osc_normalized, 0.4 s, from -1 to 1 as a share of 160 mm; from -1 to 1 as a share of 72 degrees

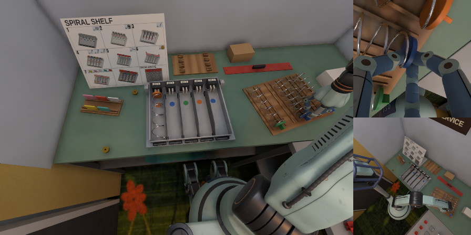R 260 -404 57, -19 -5 -98, -95 -22 20, 4, tips 0 -16 146, 7 4 146, -6 4 147. Base. Camera 40 205 602, 42 -4 -90, -9 -100 0

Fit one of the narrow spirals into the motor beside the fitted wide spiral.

[0.000, 0.000, 0.033, 0.000, 0.000, 0.000, 0.90, 0.000, 0.046, -0.027, -0.053, -0.034, -0.044, 0.054, -0.028, -0.046, 0.000, 0.000, 0.000]
